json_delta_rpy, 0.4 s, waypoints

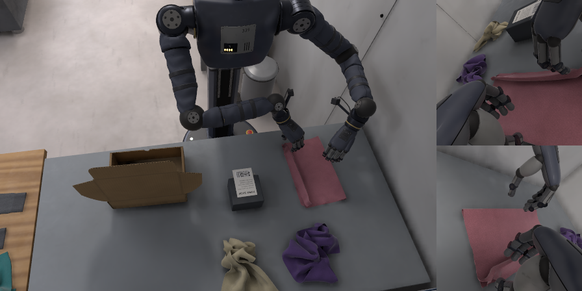R 373 208 70, 0 0 -100, 67 74 0, 36, tips 15 22 124, 21 72 125, 4 72 125, -13 73 122, -28 75 110. L 451 345 92, 1 -1 -100, -69 72 -1, 36, tips 15 -21 124, 21 -72 125, 4 -72 125, -13 -73 122, -28 -74 109. Base. Camera 987 -211 1196, -49 9 -87, 14 99 3

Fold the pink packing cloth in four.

{"right": {"position": {"x": 2.0, "y": 7.1, "z": -22.2}, "rotation": {"roll": -0.3, "pitch": -0.2, "yaw": -10.8}, "thumb": {"thumb_x": 0.0, "thumb_y": -0.5, "thumb_z": 0.0}, "index": {"index_x": 0.1, "index_y": 0.4, "index_z": -0.2}, "middle": {"middle_x": 0.4, "middle_y": 0.8, "middle_z": 0.5}, "ring": {"ring_x": 0.2, "ring_y": -0.7, "ring_z": -0.2}, "little": {"little_x": 0.1, "little_y": 0.1, "little_z": 0.0}}, "left": {"position": {"x": -86.1, "y": -0.9, "z": -45.7}, "rotation": {"roll": -0.1, "pitch": 0.6, "yaw": 17.6}, "thumb": {"thumb_x": 0.0, "thumb_y": -0.1, "thumb_z": 0.0}, "index": {"index_x": -0.2, "index_y": -0.6, "index_z": 0.4}, "middle": {"middle_x": -0.2, "middle_y": 0.1, "middle_z": -0.3}, "ring": {"ring_x": 0.0, "ring_y": -0.2, "ring_z": 0.0}, "little": {"little_x": 0.1, "little_y": -0.1, "little_z": 0.0}}}
